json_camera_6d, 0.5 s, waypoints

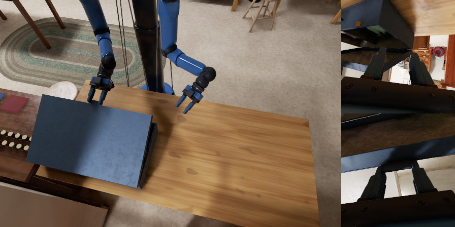R -380 -63 1020, -21 93 -30, 98 19 -12, 50. L 59 -28 1078, -59 76 26, 67 65 -36, 47. Base. Camera 1170, -1 -48 -88
{"right": {"position": [-0.380, -0.063, 1.020], "rotation": [0.055, 0.317, 0.947, 0.975, 0.186, -0.119], "gripper": 0.050}, "left": {"position": [0.059, -0.028, 1.078], "rotation": [0.446, 0.037, 0.894, 0.671, 0.647, -0.361], "gripper": 0.047}, "base": [0.000, 0.000, 0.000]}

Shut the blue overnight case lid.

{"right": {"position": [-0.377, -0.063, 1.047], "rotation": [0.051, 0.336, 0.941, 0.977, 0.177, -0.116], "gripper": 0.046}, "left": {"position": [0.058, -0.029, 1.078], "rotation": [0.445, 0.040, 0.895, 0.671, 0.647, -0.362], "gripper": 0.047}, "base": [0.000, 0.000, 0.000]}
